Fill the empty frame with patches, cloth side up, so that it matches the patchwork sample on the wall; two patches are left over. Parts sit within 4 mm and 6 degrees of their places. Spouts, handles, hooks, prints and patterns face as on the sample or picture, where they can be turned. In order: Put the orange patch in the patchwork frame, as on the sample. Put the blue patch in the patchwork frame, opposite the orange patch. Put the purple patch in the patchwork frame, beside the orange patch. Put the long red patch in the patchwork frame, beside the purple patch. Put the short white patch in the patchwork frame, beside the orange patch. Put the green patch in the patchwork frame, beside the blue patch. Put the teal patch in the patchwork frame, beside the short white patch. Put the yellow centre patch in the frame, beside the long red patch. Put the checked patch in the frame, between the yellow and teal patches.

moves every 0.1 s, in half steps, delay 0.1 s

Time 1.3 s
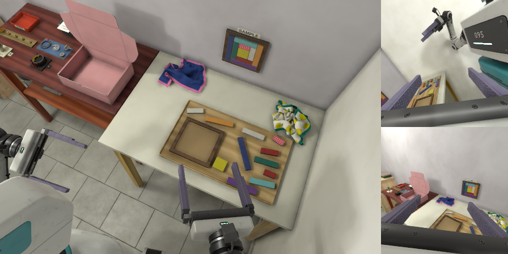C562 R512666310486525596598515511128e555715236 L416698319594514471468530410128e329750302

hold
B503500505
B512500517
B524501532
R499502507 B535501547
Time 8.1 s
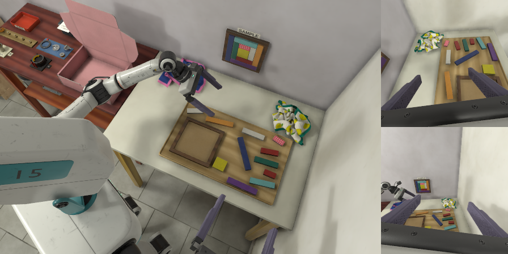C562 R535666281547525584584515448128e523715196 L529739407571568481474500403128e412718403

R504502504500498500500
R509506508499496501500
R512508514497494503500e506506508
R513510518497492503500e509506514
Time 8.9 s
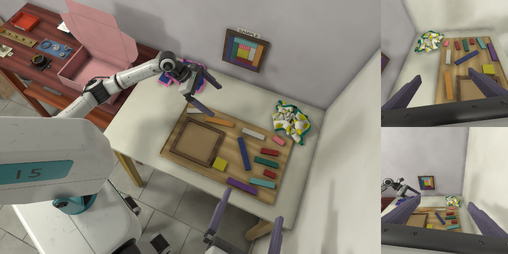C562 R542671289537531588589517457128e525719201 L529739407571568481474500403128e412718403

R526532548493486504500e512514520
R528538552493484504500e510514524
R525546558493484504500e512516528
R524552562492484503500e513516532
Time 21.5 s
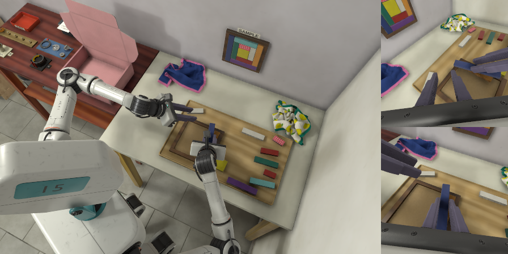C562 R518766381516569571597500478024e529755271 L503754402573565519526500403036e382712412

R414510525500522500500 L465490533500536500500
R420512525500520500500e467494568 L468490530501534499500
R428514522499518501500e480474561 L474492527501530499500
R448514516499514501500e487472545 L479498522501524499500
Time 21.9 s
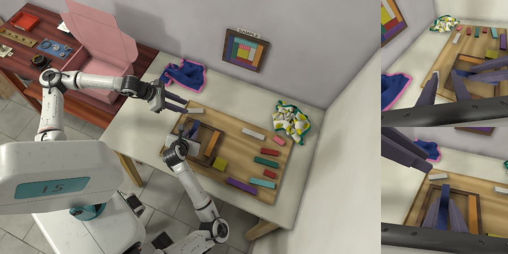C562 R501768386528569567593500462024e522754286 L496751409576565501501500400036e370713410

R465514510501510501500e493474530 L485500513501518499500
R480510506 L492502506
hold
hold
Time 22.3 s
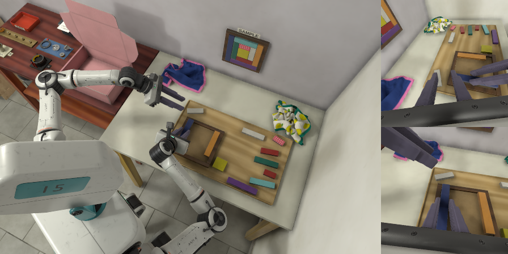C562 R496770388530569566591500458024e521751290 L494752411577564495493501400036e367714410

R501500499 L501500499
R501500499497500500500
R501506499496502501500
R500512500494502503500e503486506
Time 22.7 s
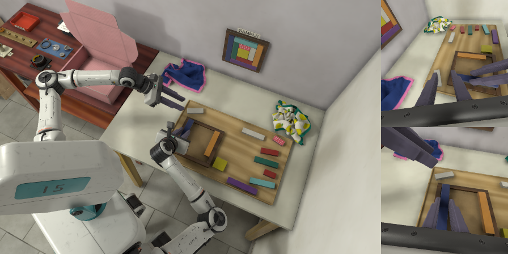C562 R496771388530570564591500457024e520751290 L494752411577564495493501400036e367714410

R500512500496500501500e509482503
R500510500e510484501
R501508501e508486500
R503504503e507484501
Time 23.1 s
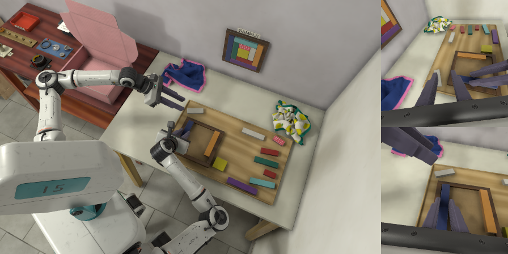C562 R496773388530571564591500458024e522747290 L494752411577564495493501400036e367714410

R501502501e507486501
R499506501504500499500e507490498
R497506500
R496506499504500499500
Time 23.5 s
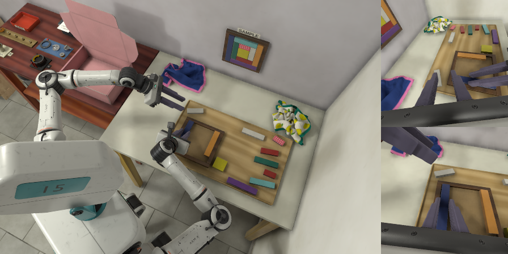C562 R496774388531570565591500458024e524745290 L494752411577564495493501400036e367714410

hold
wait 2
R499502499499500501510
R499502499499500501506
hold
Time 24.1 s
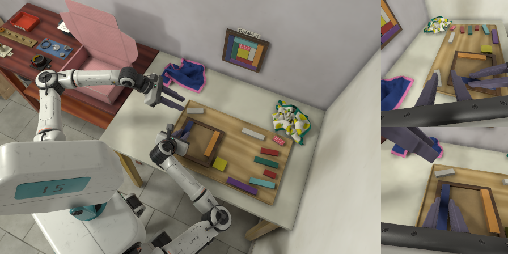C562 R496774388531569566590500457024e524746290 L494752411577564495493501400036e367714410

hold
hold
R501498501
hold
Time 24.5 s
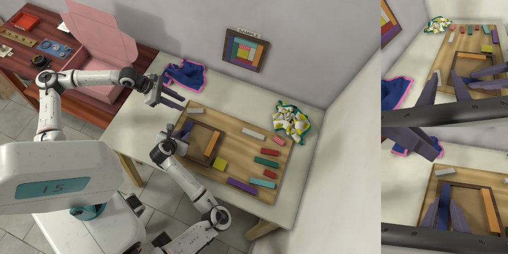C562 R495775388531569565590500457030e524746290 L494752411577564495493501400036e367714410

hold
R500492500
R500478500
R510470498501498499540
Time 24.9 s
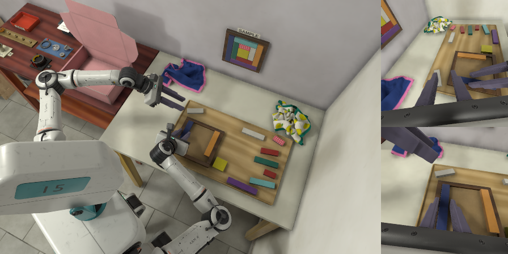C562 R496772388531569565590500457030e524745290 L494752411577564495493501400036e367714410

R531470494500498500540
R556474488500496500540
R578480483500494500540
R590486479500494500540 L507498490500502500500
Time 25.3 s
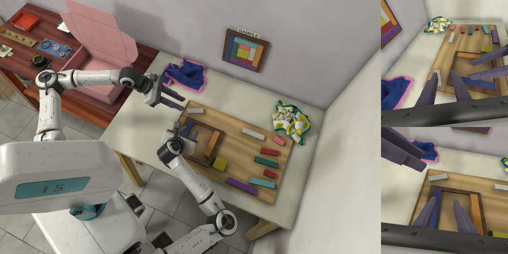C562 R510766385528569567592500461070e530741283 L494752410577564495493501400036e367714410

R594488477500494500519 L521496473500504500500
R596490479500494500500 L536496451500506500500
R599492479500494500500 L550500434500508500500
R599496479500494500500 L558504423500510500500e564490509
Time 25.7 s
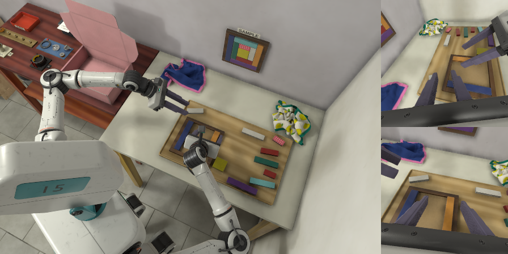C562 R528764381526569568594500465087e538739268 L501751401576564491488500401036e375713411

R597498477500494500500 L561506417500512500500e569488506
R597500477500494500500 L562508416500512500500
R596504479500494500500 L564512417500510500500
R596504479501494499500 L564512417500510500500
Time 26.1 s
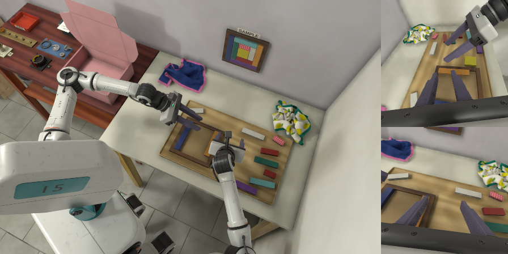C562 R553764375522569569595500470087e541736257 L517753380575564484479501402036e392712412

R597506477501492499500 L562516416499512499500
R597510477500492500500 L561518417499512499500e580502483
R596512479500494500500 L561520417500510500500e583502477
R592512480500494500500 L561520417500510500500e583506472
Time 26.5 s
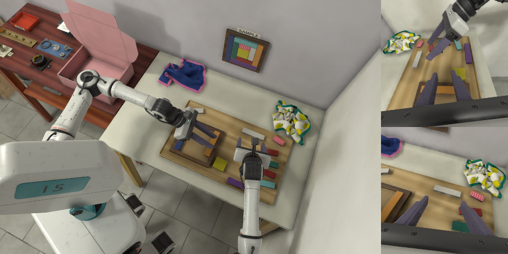C562 R571766371518569570597501475087e542735252 L529757363573564478472500404036e411713408

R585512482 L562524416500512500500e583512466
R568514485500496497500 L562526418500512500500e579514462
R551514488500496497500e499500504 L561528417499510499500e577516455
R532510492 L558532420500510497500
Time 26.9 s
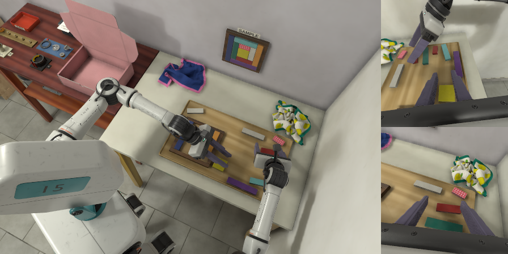C562 R587769367515569571598500478087e542735253 L543763344571565472463500407036e429716399

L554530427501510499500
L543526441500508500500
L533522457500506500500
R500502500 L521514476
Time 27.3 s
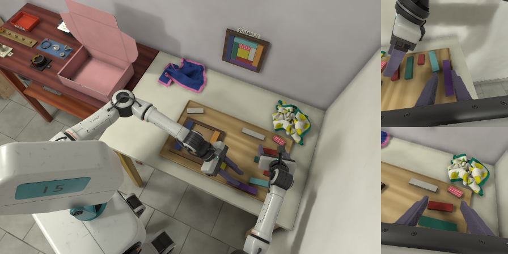C562 R589770367516569571598500478087e542735254 L554769330569565467457500410036e441720389

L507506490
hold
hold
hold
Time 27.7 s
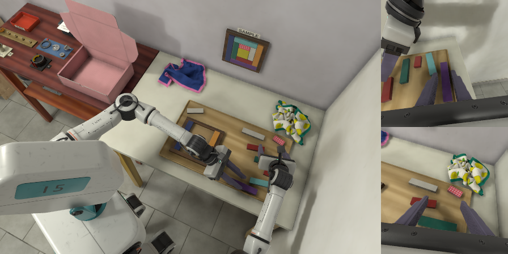C562 R589770367516569571598500478087e542735254 L554770330569565467457500410036e442721388

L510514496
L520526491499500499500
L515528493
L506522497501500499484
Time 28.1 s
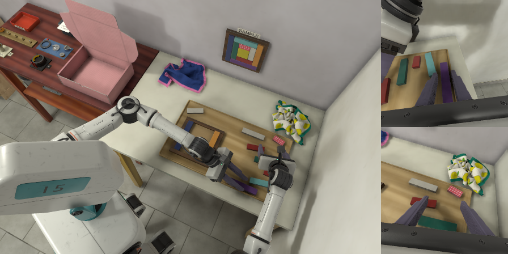C562 R589770367516569571598500478087e542735254 L557774328569564467457500410036e444724386

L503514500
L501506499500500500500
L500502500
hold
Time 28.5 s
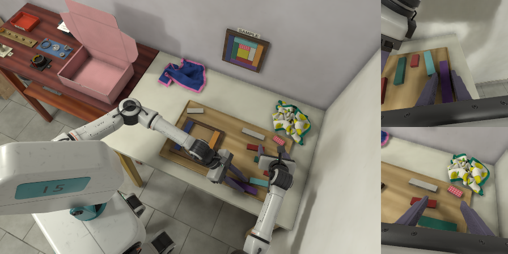C562 R589770367516569571598500478087e542735254 L557776328570564467457500410024e444725385

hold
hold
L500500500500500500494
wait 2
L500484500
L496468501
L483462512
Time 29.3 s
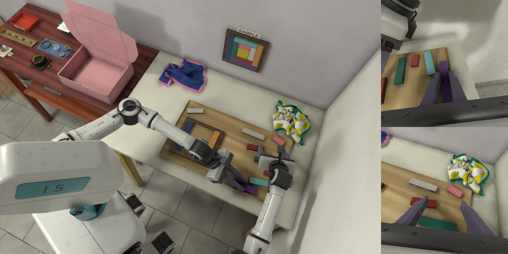C562 R589770367516569571598500478087e542735254 L557772328570564467457500410024e444723386

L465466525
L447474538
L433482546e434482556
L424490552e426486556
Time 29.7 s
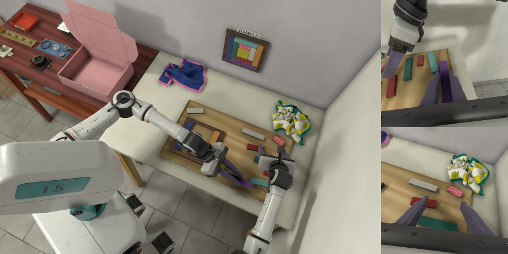C562 R589770367516569571598500478087e542734254 L548767335570564467457501410024e433719396

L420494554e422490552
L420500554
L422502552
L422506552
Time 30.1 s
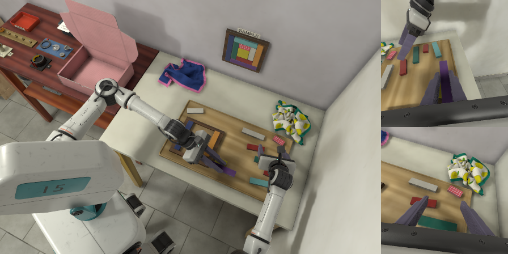C562 R589770367516569571598500478087e542735254 L530766347570564467457501410024e415718406

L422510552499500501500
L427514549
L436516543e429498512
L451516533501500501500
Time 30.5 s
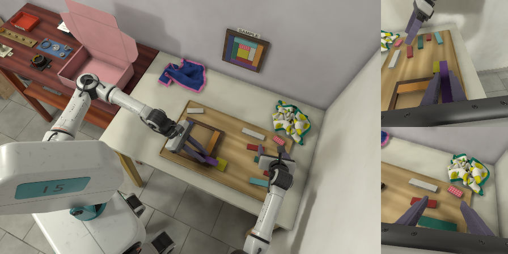C562 R588770367516569571598500478087e542735254 L514768358570563467458500409024e396719411

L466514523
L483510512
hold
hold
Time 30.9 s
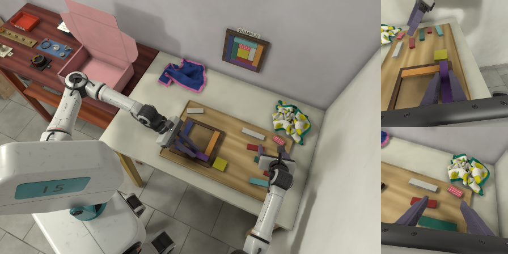C562 R589770367516569571598500478087e542735254 L508770362570564468458500409024e391719412

hold
R475500512 L500502500
R449502523 L499506501
R445508525 L499510501
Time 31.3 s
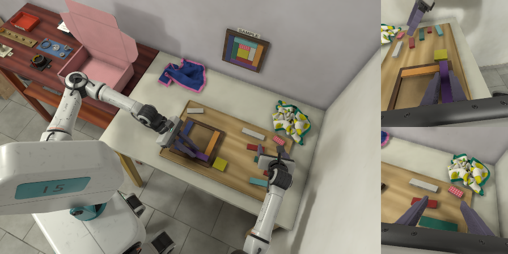C562 R583770369516569571598500478087e542735254 L507771362570564468458500409024e391719412

R452514521 L500510503
R464518518 L500506503
R475520512 L499504504
R486516506 L499506504
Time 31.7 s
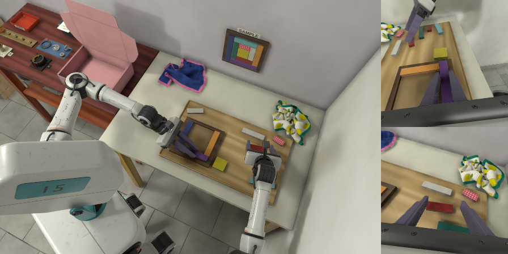C562 R575773373516569571598500478087e541737254 L507772363570564468458500409024e391720412

R496512501 L500508500
R500508500 L500510497
R500506500 L501508496
L500504497
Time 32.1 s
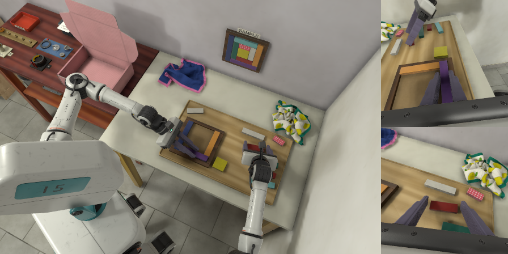C562 R574776373516569571598500478087e541738254 L507774363570564468458500409024e391721412

L499502499
hold
hold
R500500500500500500484 L500500500499500501510
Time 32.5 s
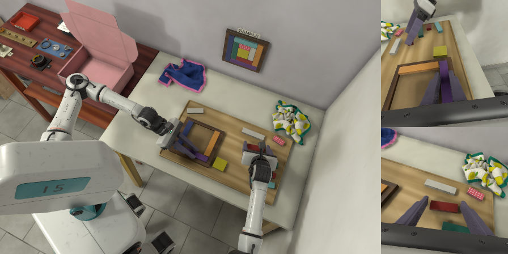C562 R574776373516569571598500478087e541738254 L507774362570564468458500409024e391721412

L500500500499500501506
L500500500500500500500
hold
hold
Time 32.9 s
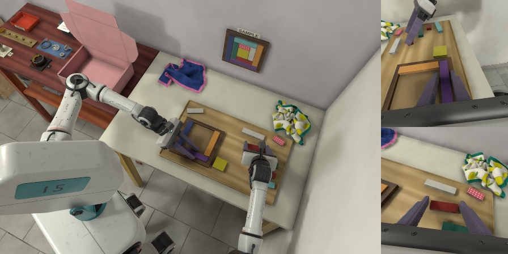C562 R574776373516569571598500478076e541738254 L507774362570564467458500409034e391721412

hold
R501500501500500500494
hold
R500498500 L500498500
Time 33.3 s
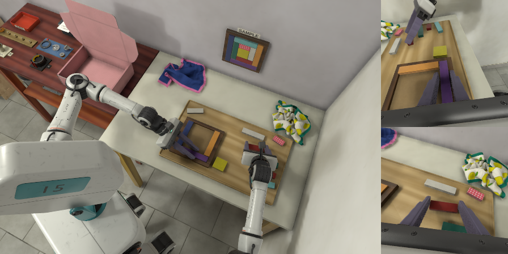C562 R574776374516569571598500478076e541738254 L507774362570564467458500409030e391721412

R501484499 L500486500
R499468499 L501472504500498500506
R476462499500502500500 L500468523500494500500
R453464499500506500500 L501468548500490500500
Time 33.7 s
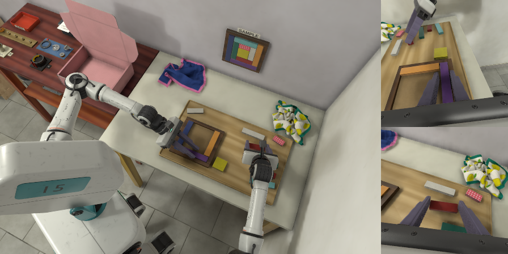C562 R574771373516569571598500478076e542736254 L507770363570564468459500409034e390719412

R428474497500508500500 L500474578500484500500
R411482497500508500500 L499484596500478500500
R400490497499508501500 L499492605500476500500
R395494499499508501500 L500496609500476500500e477490500
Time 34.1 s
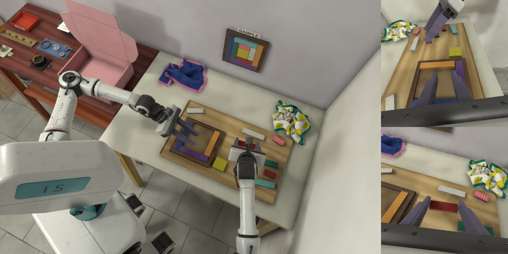C562 R557766373521568570596499472076e542736253 L507766381574564478472500404036e384718412

R397498497500510500500 L499502610500476500500
R397502497500510500500 L500506609501474501500
R395506496499508501500 L500512600501476501500
R398512496499508501500 L500516589500480500500
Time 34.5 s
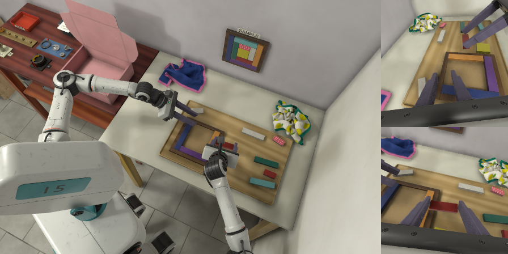C562 R533765372526568568594499465076e540740259 L507766405576564492490500401036e381717412

R405514497500508503500 L498516568501484499500
R415516499499508501500 L499514547503488500500
R435516498500506500500 L499506524
R456514499500504500500 L500502508500498500500
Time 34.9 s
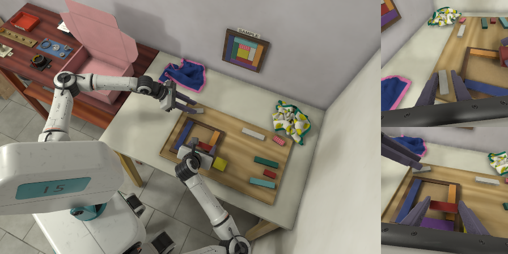C562 R513768372530569566591500459076e536744270 L507769419576564500500500400036e381719412

R477508500
hold
R500500500
hold
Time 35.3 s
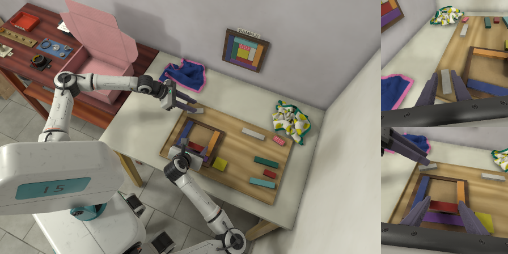C562 R509770371530569566591500458076e535745272 L507769419577564501501500400036e381719412

R500500500 L501502499
R500506500 L507512498
R499512499 L513524498
R501514499 L510526498
R501512499 L504520501
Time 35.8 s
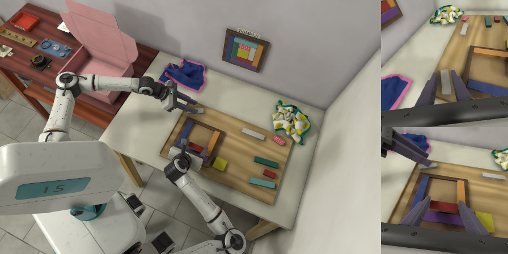C562 R509771371530569566591500458076e534746271 L509773419576564500501500400036e383720412

R500510497 L501512501
R501506496500500500510 L500508500500502500484
R501502496500500500506
L500502500
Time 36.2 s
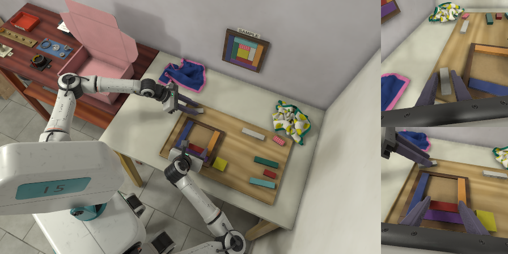C562 R509773371530569566591500458076e535747270 L509775419577564500500500400036e384721412

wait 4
L500500500500500500494
hold
hold
R500488500 L500484500
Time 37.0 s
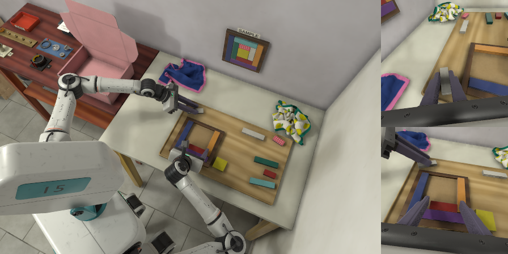C562 R509773371530569566591500458082e535747270 L509776419577564500500500400024e384721412

R503478500500500500532 L501466499500498500500
R521472495 L503464491500492500500
R545472491501498499500 L504472482500486500500
R569476486503496500500e525474443 L508484472501478501500
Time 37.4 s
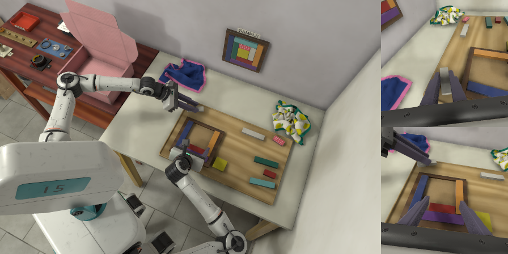C562 R513768370530569566591500458082e537744267 L510770418577564503504500400024e383718412

R587480482503496500500 L512490464500470500500
R599486479504496499500 L513492460500466500500
R599492479 L512494462500466500500e547502498
R599494479501496499500 L515494462499466499500e554502496
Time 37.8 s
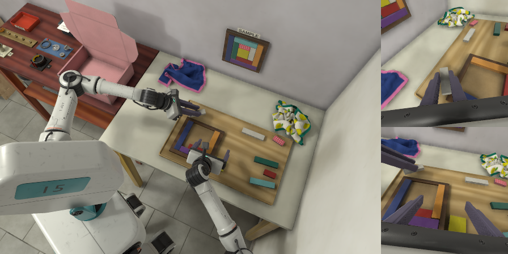C562 R532765366529567568592500461114e541739251 L512767410573565520526501403024e391717412

R601496479501494499500 L512496462499464499500
R601500479504496499500 L512500462500464500500
R601506479504496499500 L513500460500466500500
R601510479 L511500460500466500500
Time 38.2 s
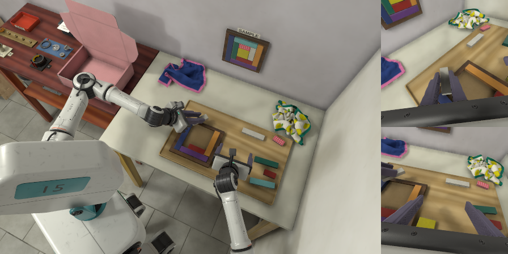C562 R554764361527565571594500465114e542736239 L515767401566564539551500414024e406719409

R599512479501496499500 L511502460500466500500
R590514479503496497500 L512504462500466500500
R580516483 L511506460500466500500
R562516488501498499500 L511506460500466500500e585498449
